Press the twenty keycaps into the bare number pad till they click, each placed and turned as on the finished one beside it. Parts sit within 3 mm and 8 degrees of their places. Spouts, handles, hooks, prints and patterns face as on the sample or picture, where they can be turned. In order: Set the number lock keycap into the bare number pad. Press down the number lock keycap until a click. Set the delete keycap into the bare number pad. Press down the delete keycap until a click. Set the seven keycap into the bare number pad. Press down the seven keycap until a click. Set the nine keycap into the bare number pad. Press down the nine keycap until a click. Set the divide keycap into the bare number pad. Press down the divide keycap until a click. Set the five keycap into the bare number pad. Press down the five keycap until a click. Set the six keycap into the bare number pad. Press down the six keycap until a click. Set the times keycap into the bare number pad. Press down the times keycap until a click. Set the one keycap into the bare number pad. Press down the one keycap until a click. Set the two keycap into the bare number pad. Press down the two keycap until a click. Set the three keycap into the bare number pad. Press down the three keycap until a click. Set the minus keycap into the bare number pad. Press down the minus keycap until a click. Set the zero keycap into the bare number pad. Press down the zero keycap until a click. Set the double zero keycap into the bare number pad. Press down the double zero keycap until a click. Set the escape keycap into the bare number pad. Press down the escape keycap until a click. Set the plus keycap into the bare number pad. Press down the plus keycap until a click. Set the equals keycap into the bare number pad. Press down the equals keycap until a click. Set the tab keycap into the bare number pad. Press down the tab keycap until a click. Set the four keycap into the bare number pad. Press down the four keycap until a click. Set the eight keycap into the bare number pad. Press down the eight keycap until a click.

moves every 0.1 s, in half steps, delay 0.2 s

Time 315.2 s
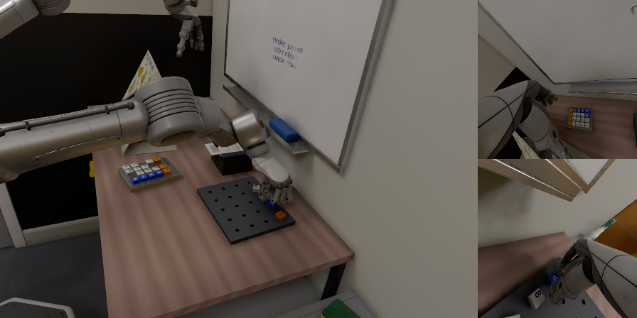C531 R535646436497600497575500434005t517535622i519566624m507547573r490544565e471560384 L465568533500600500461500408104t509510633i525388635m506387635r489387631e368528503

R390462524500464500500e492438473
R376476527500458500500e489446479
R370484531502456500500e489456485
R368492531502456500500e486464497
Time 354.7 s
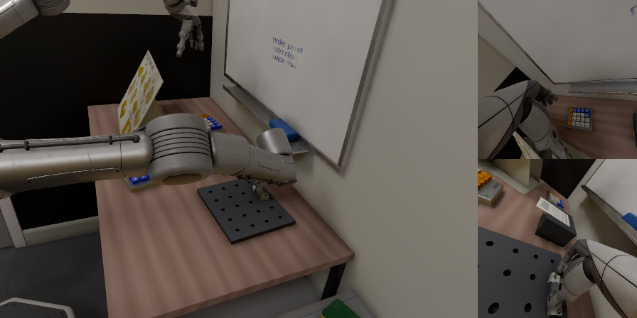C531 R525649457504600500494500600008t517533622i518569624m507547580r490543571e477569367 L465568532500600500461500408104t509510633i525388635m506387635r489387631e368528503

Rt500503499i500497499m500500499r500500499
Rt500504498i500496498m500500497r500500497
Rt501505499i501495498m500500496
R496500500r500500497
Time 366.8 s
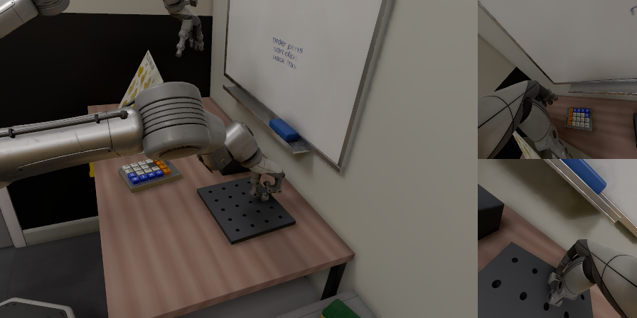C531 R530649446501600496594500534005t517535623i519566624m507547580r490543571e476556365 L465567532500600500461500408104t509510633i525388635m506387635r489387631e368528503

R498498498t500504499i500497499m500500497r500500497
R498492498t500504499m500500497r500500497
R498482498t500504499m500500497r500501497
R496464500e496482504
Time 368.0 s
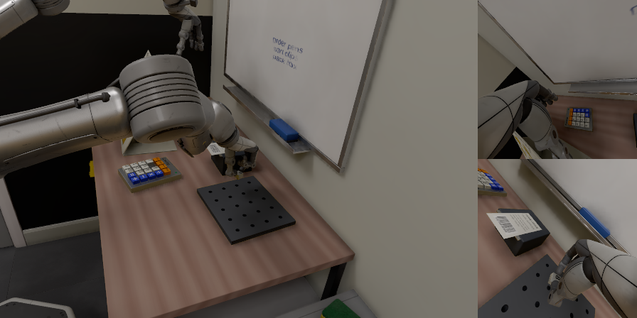C531 R506635455504600499569499572005t517535622i518566623m507547573r490544564e474544358 L465568532500600500461500408104t509510633i525388635m506387635r489387631e368528503

R369500545504426504500e490484535
R371502545502426504500
R371506543502428504500
R371510545502428504500
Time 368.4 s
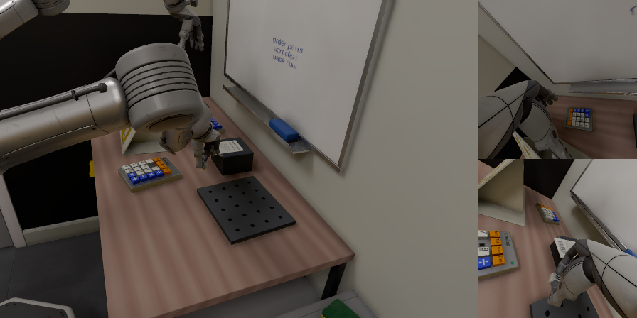C531 R480634464502600502524498597005t517535622i518566623m507547573r490544564e472541360 L465568532500600500461500408104t509510633i525388635m506387635r489387631e368528503

R373512545502428504500
R385514540502436504500e408438640
R403516533500446502500e422468619
R430520521500462502500e450496583
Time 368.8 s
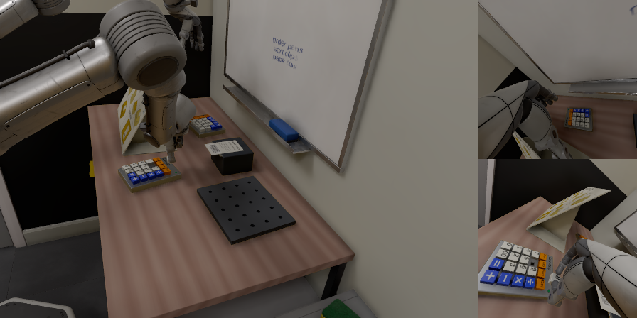C531 R454637473499600503473497596005t517535622i518566623m507547573r490544564e463531378 L465568532500600500461500408104t509510633i525388635m506387635r489387631e368528503

R459518511500478502500e474510550
R482512503500490502500e490512523
hold
Rt500504499m500500499r499501499
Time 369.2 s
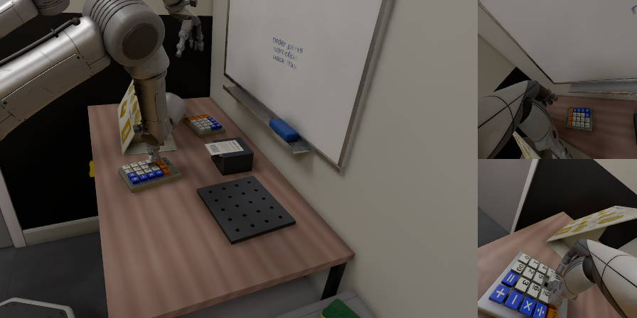C531 R441640478497600502451497587005t517535622i518566623m507547573r490544564e452527395 L465568533500600500461500408104t509510633i525388635m506387635r489387631e368528503

Rt500504499
Rt500504499i501496499
Rt500504499
Rt500504499
Rt499504499
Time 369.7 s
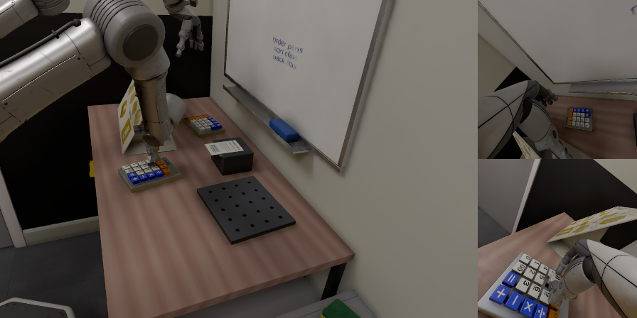C531 R441641478497600502450497587005t517535622i518566624m507547572r489545563e452528395 L465568533500600500461500408104t509510633i525388635m506387635r489387631e368528503

Rt499504498
Rt499504498
Rt499504499
R500500496t499504499
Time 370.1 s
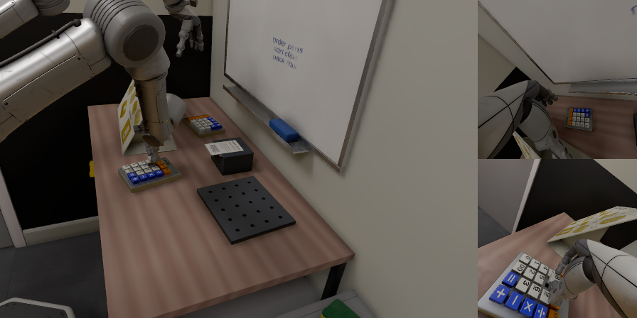C531 R441641478497600502450497587005t517535622i519566624m507547572r489545563e452528395 L465568533500600500461500408104t509510633i525388635m506387635r489387631e368528503

Rt499504499
Rt499504499
R498498498t499504499
Rt499504498
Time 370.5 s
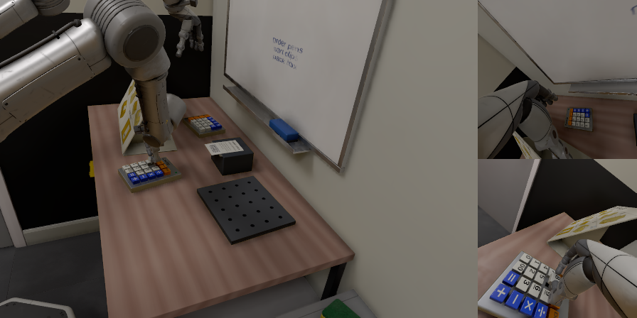C531 R441641478497600502450497587005t517535622i519566624m507547572r489545563e452528395 L465568533500600500461500408104t509510633i525388635m506387635r489387631e368528503

R498506498500500502500t499504498
R500518496500500504500t499504498
R500524496500500504500t499504499
R500518498t499504499
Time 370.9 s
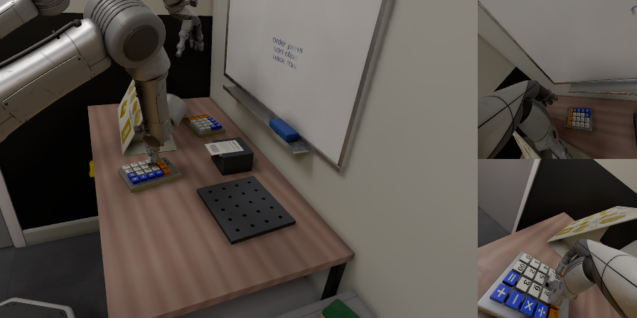C531 R441641478497600502450497587005t517535622i519566624m507547572r489545563e452528396 L465568533500600500461500408104t509510633i525388635m506387635r489387631e368528503

R498512498500500502500t499504499
R498508498t499504499
R498506498t499504499
Rt499503499
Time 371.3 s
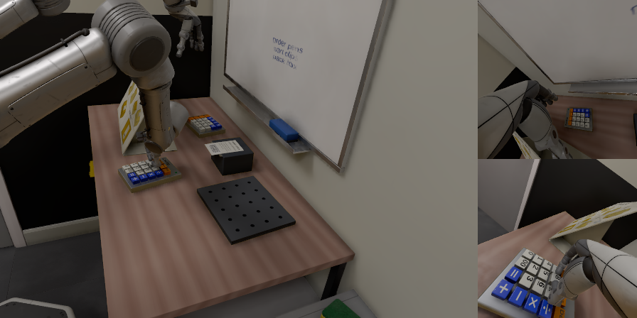C531 R441646477494600501450496587005t517535622i519566624m507547572r489545563e454532396 L465568533500600500461500408104t509510633i525388635m506387635r489387631e368528503

Rt499504499
Rt499504499
Rt499504499
Rt499502499i500498499
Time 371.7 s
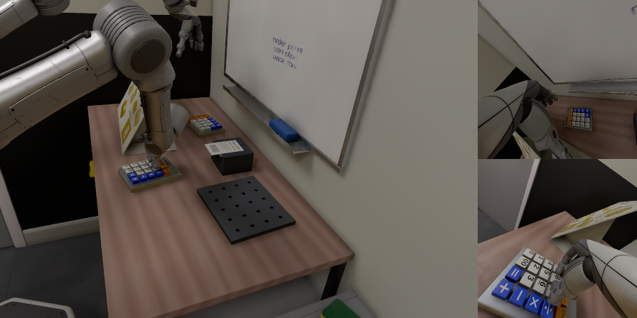C531 R441647477494600501450496587005t517535622i519566624m507547572r489545563e454533396 L465568533500600500461500408104t509510633i525388635m506387635r489387631e368528503

R498500498t500500499i500499500
Rt500499500i500501500
Rt500499500
R498494498t500498500i500502500
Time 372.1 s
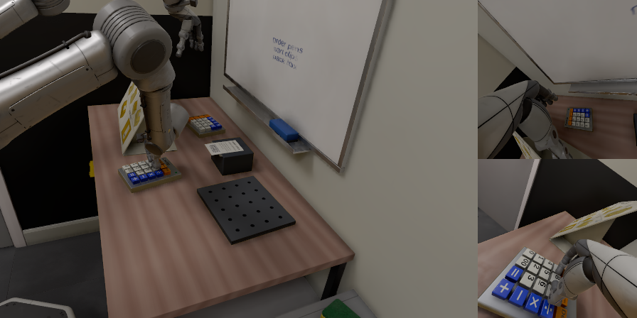C531 R441647477494600501450496587005t517535622i519566624m507547572r489545563e455533396 L465568533500600500461500408104t509510633i525388635m506387635r489387631e368528503

R498490498t499495500i499505500m500500504r500499504
R500486496496500496500m500500506r500499505
R505486492491500491500m500500506r501499505
R509488489487500485500m499500504r501499504
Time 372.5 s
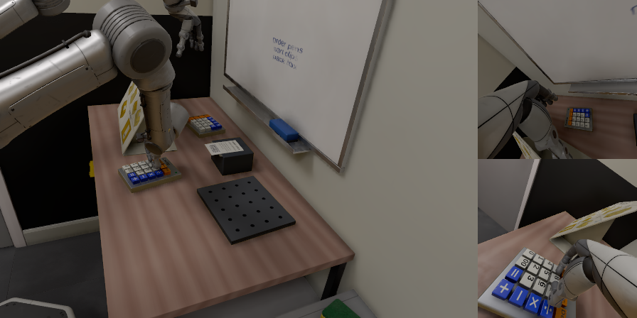C531 R441646477494600501450496587009t517533622i518569624m507547573r489545564e454533396 L465568533500600500461500408104t509510633i525388635m506387635r489387631e368528503

R511496487483500483500e464480528
R509506489487500487500e489502515
R507516492492500493500m500500501r500500501e505518510
R502522496e511524509
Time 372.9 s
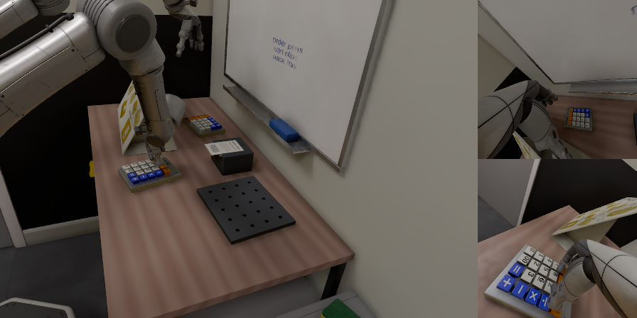C531 R443644475503600493450508586013t516530622i518572624m506547579r490543570e447526401 L465567533500600500461500408104t509510633i525388635m506387635r489387631e368528503

R498528496i500499500e513528509
R498528496
Ri499505504
Ri498508505
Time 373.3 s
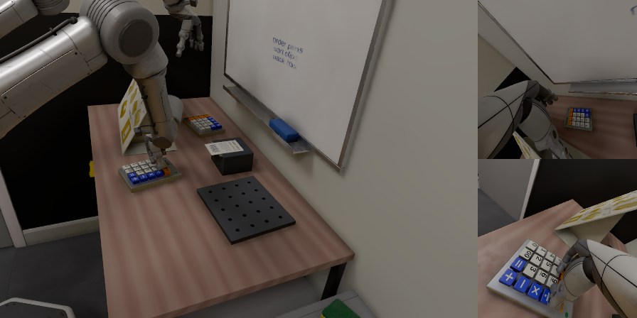C531 R444647475506599490451512586011t516530622i519567620m507547580r490543571e448529401 L465567533500600500461500408104t509510633i525388635m506387635r489387631e368528504

Ri497510506
R500520494i497512507
Ri497513508
Ri497515508
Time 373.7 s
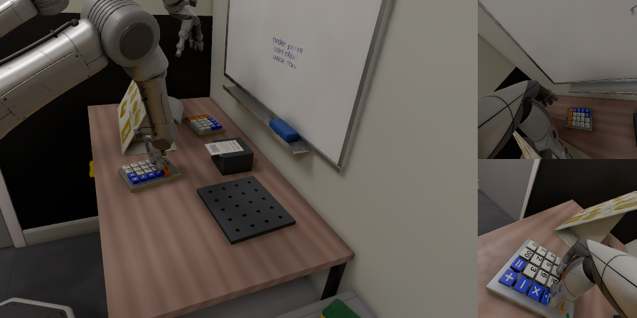C531 R444647475505599490451511586010t516530622i519565619m507547580r490543571e449530401 L465568532500600500461500408104t509510633i525388635m506387635r489387631e368528503

Rt500500501i497516508
R500522494i496517508
R500526496i496519509
R500530496i496519509
Ri496520509
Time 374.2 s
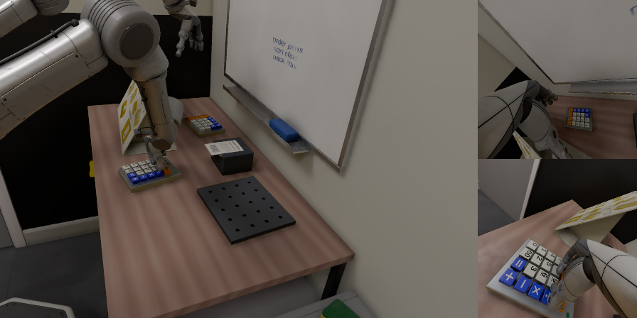C531 R444647475505599491451511586009t516531622i519566620m507547580r490543571e449530401 L465567532500600500461500408104t509510633i525388635m506387635r489387631e368528503

Rt500499502i496521509
Ri496522509
hold
R500528496t499497502i495525508
R500514496t499492502i495530507
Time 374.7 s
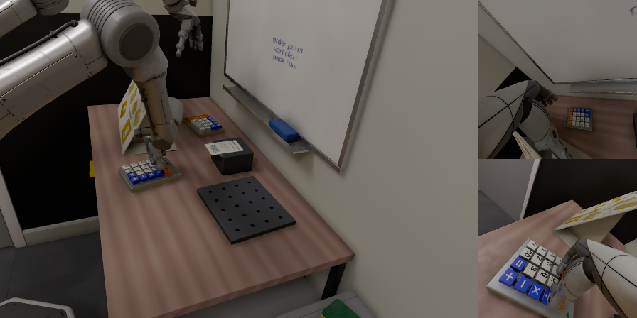C531 R444647475505599491451511586009t516531622i519566620m507547580r490543571e449530401 L465567532500600500461500408104t509510633i525388635m506387635r489387631e368528503

R500492496t498487501i494536505
R504456498500500498500t497484501i494541504e487472491
R514422499502500500500t498489503i496537502e492462473
R536396500506500502500t499494504i501504503e505462454
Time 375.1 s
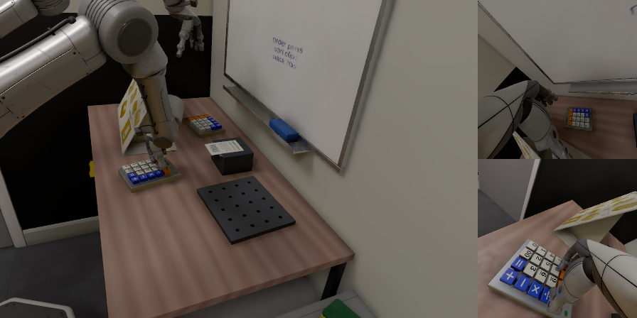C531 R445645474505599490450511586030t515521623i515588625m507547580r490543571e448528401 L465568533500600500461500408104t509510633i525388635m506387635r489387631e368528503

R556386500510500505500i503484504e516470449
R566400499512500507500i503479503e523486452
R564420500510500507500e531506458
R546448501506500506500e530518470
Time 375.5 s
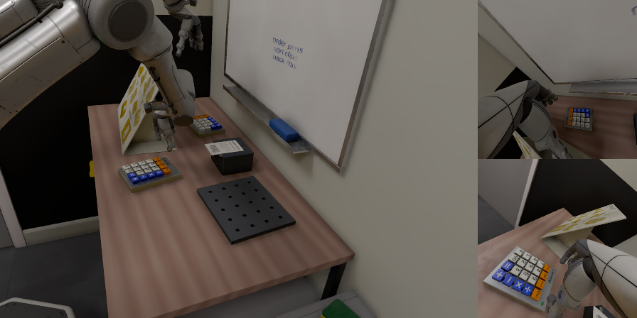C531 R453624475504600496450506587043t513513627i515597629m507547580r490543571e449520392 L465567533500600500461500408104t509510633i525388635m506387635r489387631e368528503

R528468500504500504500i500498500e523518482
R510484499e515514493
Re506510500
R498498500
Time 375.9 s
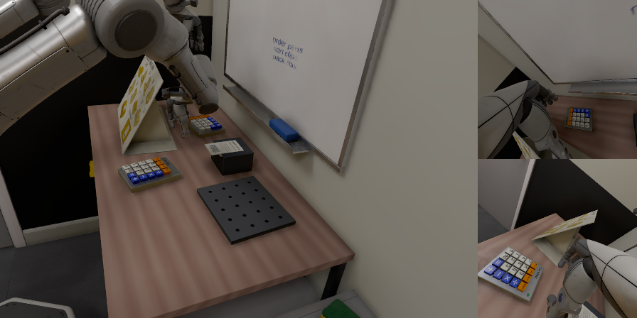C531 R462614476500600500450500587039t513513627i516589629m507547580r490543571e454521384 L465568533500600500461500408104t509510633i525388635m506387635r489387631e368528503

hold
hold
hold
hold
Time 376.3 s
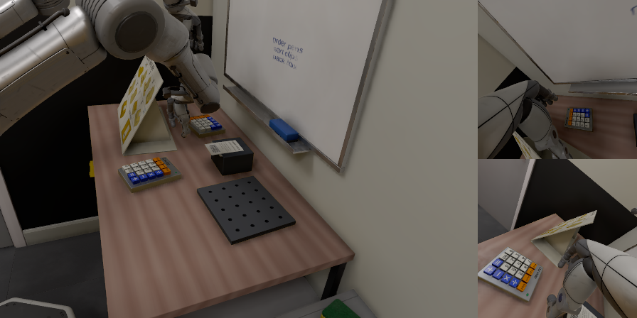C531 R462614476500600500450500587039t513513627i516588629m507547580r490543571e454521383 L465567533500600500461500408104t509510633i525388635m506387635r489387631e368528503

hold
hold
hold
hold
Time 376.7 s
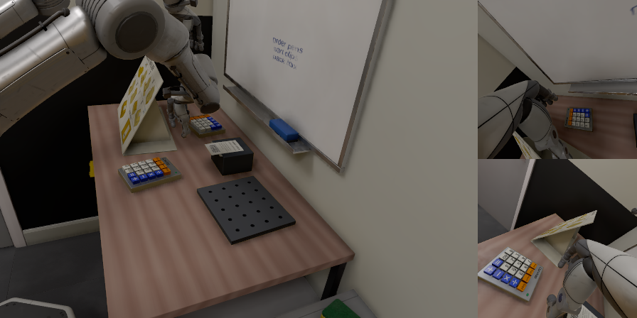C531 R462614476500600500450500587039t513513627i516588629m507547580r490543571e454521383 L465568533500600500461500408104t509510633i525388635m506387635r489387631e368528503

hold
hold
hold
hold
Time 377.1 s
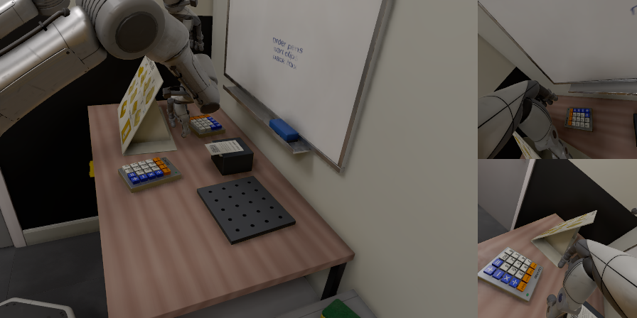C531 R462614476500600500450500587039t513513627i516588629m507547580r490543571e454521383 L465568533500600500461500408104t509510633i525388635m506387635r489387631e368528503

done
